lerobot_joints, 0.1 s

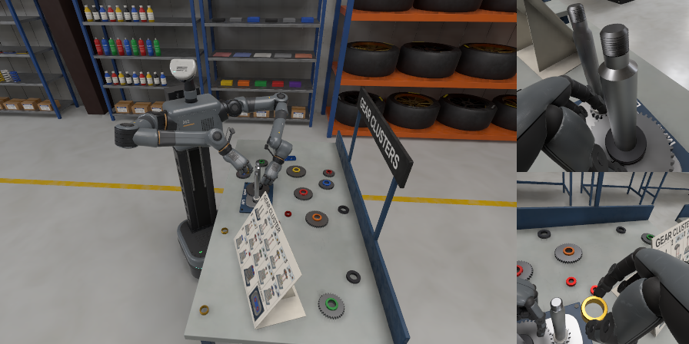R joints 96 57 -87 125 66 -49 96, 504 83 1108, -16 38 -91, 97 25 -7, 16, tips 17 24 123, 25 68 125, 6 45 63, -14 43 56. L joints 23 90 -39 125 111 -42 -6, 438 214 940, -32 -29 -90, -75 66 5, 47, tips 17 -3 124, 27 -90 125, 6 -44 71, -13 -41 63. Torso joints 690. Base. Camera 1484 -409 1881, -71 40 -58, 50 87 0
{"right_j1.pos": 96.5, "right_j2.pos": 57.3, "right_j3.pos": -87.0, "right_j4.pos": 125.2, "right_j5.pos": 66.0, "right_j6.pos": -48.7, "right_j7.pos": 96.1, "right_grip.pos": 17, "right_thumb_x.pos": 16.8, "right_thumb_y.pos": 23.5, "right_thumb_z.pos": 123.3, "right_index_x.pos": 25.4, "right_index_y.pos": 67.6, "right_index_z.pos": 125.1, "right_middle_x.pos": 5.6, "right_middle_y.pos": 44.8, "right_middle_z.pos": 63.4, "right_ring_x.pos": -13.6, "right_ring_y.pos": 42.8, "right_ring_z.pos": 56.0, "left_j1.pos": 23.2, "left_j2.pos": 90.4, "left_j3.pos": -39.3, "left_j4.pos": 125.2, "left_j5.pos": 111.3, "left_j6.pos": -41.8, "left_j7.pos": -6.3, "left_grip.pos": 49, "left_thumb_x.pos": 17.2, "left_thumb_y.pos": -3.1, "left_thumb_z.pos": 123.7, "left_index_x.pos": 27.5, "left_index_y.pos": -89.7, "left_index_z.pos": 125.1, "left_middle_x.pos": 5.6, "left_middle_y.pos": -44.3, "left_middle_z.pos": 70.6, "left_ring_x.pos": -13.3, "left_ring_y.pos": -41.2, "left_ring_z.pos": 62.5, "t1.pos": 690.5, "forward.pos": 0.0, "left.pos": 0.0, "turn_left.pos": 0.0}

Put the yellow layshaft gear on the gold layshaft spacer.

{"right_j1.pos": 96.5, "right_j2.pos": 54.0, "right_j3.pos": -86.8, "right_j4.pos": 123.4, "right_j5.pos": 64.7, "right_j6.pos": -49.5, "right_j7.pos": 97.8, "right_grip.pos": 1, "right_thumb_x.pos": 19.3, "right_thumb_y.pos": 32.5, "right_thumb_z.pos": 122.4, "right_index_x.pos": 24.4, "right_index_y.pos": 58.2, "right_index_z.pos": 122.9, "right_middle_x.pos": 5.6, "right_middle_y.pos": 44.8, "right_middle_z.pos": 63.3, "right_ring_x.pos": -13.4, "right_ring_y.pos": 42.4, "right_ring_z.pos": 56.2, "left_j1.pos": 22.6, "left_j2.pos": 92.5, "left_j3.pos": -36.2, "left_j4.pos": 122.9, "left_j5.pos": 117.6, "left_j6.pos": -44.9, "left_j7.pos": -11.8, "left_grip.pos": 49, "left_thumb_x.pos": 17.2, "left_thumb_y.pos": -3.3, "left_thumb_z.pos": 123.8, "left_index_x.pos": 27.5, "left_index_y.pos": -88.7, "left_index_z.pos": 125.1, "left_middle_x.pos": 5.6, "left_middle_y.pos": -44.1, "left_middle_z.pos": 74.0, "left_ring_x.pos": -13.3, "left_ring_y.pos": -40.6, "left_ring_z.pos": 65.7, "t1.pos": 690.5, "forward.pos": -0.2, "left.pos": 0.0, "turn_left.pos": 0.0}
